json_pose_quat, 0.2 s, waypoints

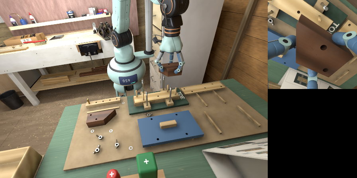R 409 192 219, 0 -1 -100, -4 100 -1, 59, tips 0 -33 145, 37 21 146, -32 19 146. Base. Camera 918 -15 522, -79 4 -61, 14 98 -11
{"arm": {"position": [0.409, 0.192, 0.219], "rotation": [0.001, -0.019, 1.000, -0.003], "gripper": 0.059, "thumb": [0.000, -0.033, 0.145], "index": [0.037, 0.021, 0.146], "middle": [-0.032, 0.019, 0.146]}, "base": [0.000, 0.000, 0.000]}

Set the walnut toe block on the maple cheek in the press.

{"arm": {"position": [0.404, 0.203, 0.152], "rotation": [-0.001, -0.022, 1.000, 0.000], "gripper": 0.044, "thumb": [0.000, -0.029, 0.144], "index": [0.015, 0.016, 0.141], "middle": [-0.014, 0.015, 0.141]}}
